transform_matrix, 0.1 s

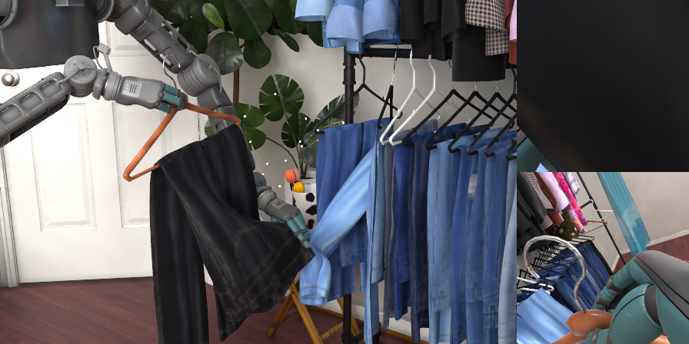R 347 48 971, 25 85 -46, 97 -25 5, 13, tips 15 31 125, 24 59 126, 7 58 125, -10 43 56. L 520 347 545, 45 4 -89, -80 46 -38, 59, tips 15 -12 125, 23 -102 125, 6 -69 125, -10 -40 66. Base. Camera 1179 -1260 1192, -42 87 -25, 90 43 -2
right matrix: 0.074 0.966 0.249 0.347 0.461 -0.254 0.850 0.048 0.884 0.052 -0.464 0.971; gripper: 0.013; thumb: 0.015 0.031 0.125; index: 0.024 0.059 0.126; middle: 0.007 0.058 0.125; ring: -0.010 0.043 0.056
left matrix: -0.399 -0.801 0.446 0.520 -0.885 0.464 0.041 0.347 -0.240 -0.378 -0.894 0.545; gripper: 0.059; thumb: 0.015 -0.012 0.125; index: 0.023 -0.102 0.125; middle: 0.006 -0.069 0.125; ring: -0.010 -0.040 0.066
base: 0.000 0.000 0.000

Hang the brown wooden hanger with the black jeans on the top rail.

right matrix: 0.074 0.966 0.249 0.348 0.460 -0.254 0.851 0.047 0.885 0.052 -0.463 0.972; gripper: 0.000; thumb: 0.022 0.062 0.112; index: 0.020 0.042 0.118; middle: 0.005 0.046 0.119
left matrix: -0.399 -0.801 0.446 0.520 -0.885 0.464 0.042 0.347 -0.240 -0.378 -0.894 0.545; gripper: 0.057; index: 0.023 -0.104 0.125; middle: 0.006 -0.064 0.125
